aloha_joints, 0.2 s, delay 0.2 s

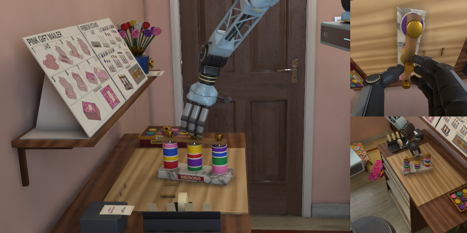R joints -50 76 -55 118 -69 -44 36, 672 23 196, 26 -7 -96, 37 93 4, 23, tips 0 -23 176, 30 17 177, 0 23 178, -30 16 177. Torso joints 859. Camera 800 1702 680, -3 -97 -25, -100 5 -4
[-0.868, 1.327, -0.953, 2.052, -1.205, -0.760, 0.620, 0.15, 0.000, -0.023, 0.176, 0.030, 0.017, 0.177, 0.000, 0.023, 0.178, -0.030, 0.016, 0.177, 0.859]

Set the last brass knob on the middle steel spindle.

[-0.867, 1.329, -0.951, 2.050, -1.202, -0.759, 0.618, 0.17, 0.000, -0.025, 0.176, 0.030, 0.018, 0.177, 0.000, 0.024, 0.178, -0.030, 0.017, 0.177, 0.859]
